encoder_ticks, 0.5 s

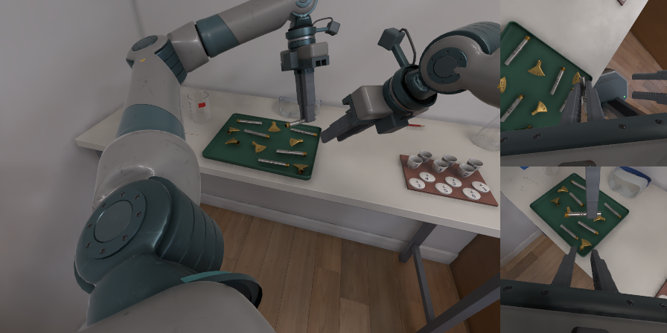R joints 105 -14 -87 81 -79 53 17, 466 394 169, -1 62 -79, 98 -14 -13, 30. L joints 113 80 -95 95 116 -101 20, 488 512 151, 0 -35 -94, -2 -94 35, 10. Torso joints 586. Camera 94 79 470, 35 67 -65, 89 -46 0
3246,1891,1054,2969,1153,2654,2243,30,3338,2961,971,3133,3366,899,2271,10,586

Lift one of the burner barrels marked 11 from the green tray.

3222,1905,1033,3002,1102,2534,2538,30,3349,2947,959,3120,3379,907,2299,0,586
